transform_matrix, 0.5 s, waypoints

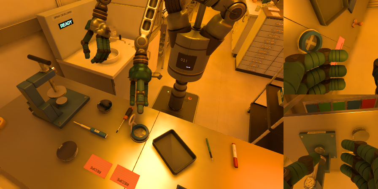R 639 -547 285, 45 -11 -89, 10 99 -7, 52, tips 0 -42 232, 37 39 234, 0 39 234, -37 39 234. L 819 -132 180, 69 28 -67, 59 33 74, 77, tips 0 128 229, 37 23 200, 0 23 200, -37 23 200. Camera 1271 75 782, -65 -28 -71, -41 91 2
right matrix: -0.889 0.098 0.447 0.639 0.056 0.993 -0.107 -0.547 -0.454 -0.071 -0.888 0.285; gripper: 0.052; thumb: 0.000 -0.042 0.232; index: 0.037 0.039 0.234; middle: 0.000 0.039 0.234; ring: -0.037 0.039 0.234
left matrix: -0.427 0.590 0.686 0.819 0.902 0.331 0.277 -0.132 -0.063 0.737 -0.673 0.180; gripper: 0.077; thumb: 0.000 0.128 0.229; index: 0.037 0.023 0.200; middle: 0.000 0.023 0.200; ring: -0.037 0.023 0.200

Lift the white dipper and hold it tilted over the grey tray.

right matrix: -0.903 0.017 0.429 0.638 -0.047 0.989 -0.139 -0.549 -0.427 -0.145 -0.892 0.282
left matrix: -0.668 0.380 0.639 0.841 0.704 0.602 0.378 -0.190 -0.241 0.702 -0.670 0.159
